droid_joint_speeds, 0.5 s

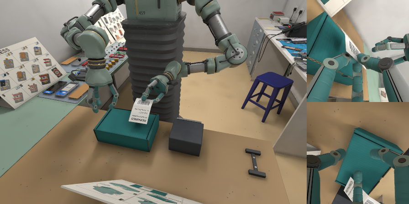R joints 68 12 -69 78 90 -112 -80, 606 -41 165, 24 1 -97, -97 10 -24, 49, tips 0 -33 147, 28 17 147, -28 16 147. L joints 33 42 -84 118 -30 -66 -64, 498 94 141, 92 -35 -16, 17 1 99, 0, tips 0 6 146, 5 -4 145, -5 -4 145. Torso joints 484. Base. Camera 1014 316 555, -75 -27 -61, -30 95 -4

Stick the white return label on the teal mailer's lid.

[-0.02, -0.23, -0.02, -0.34, -0.03, 0.07, -0.22, 0.65, 0.000, 0.000, 0.000, 0.000, 0.000, 0.000, 0.000, 0.000, 0.000, 0.01, -0.32, 0.01, -0.40, -0.08, 0.07, 0.04, 0.72, 0.000, 0.000, 0.000, 0.000, 0.000, 0.000, 0.000, 0.000, 0.000, 0.000, 0.000, 0.000, 0.000]
